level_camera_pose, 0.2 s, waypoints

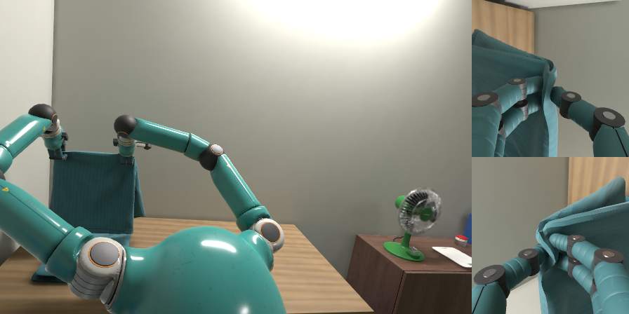R -382 273 1144, -19 62 76, 15 78 -60, 0, tips 0 -9 145, 12 7 146, -12 8 146. L -608 271 1091, -17 63 76, -14 -78 61, 3, tips 0 7 145, 12 -14 146, -12 -13 146. Base. Camera 669, 3 18 98, 99 -14 0
R405568536481562576515578440000t500500500i500500500m500500500 L348568523483563576486422561003t500500500i500500500m500500500 B500500500

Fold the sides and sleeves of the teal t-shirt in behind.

Rt500522488i500484492m500485493 L348568523483563576486422561000t500479488i500516493m500517493 B501494490
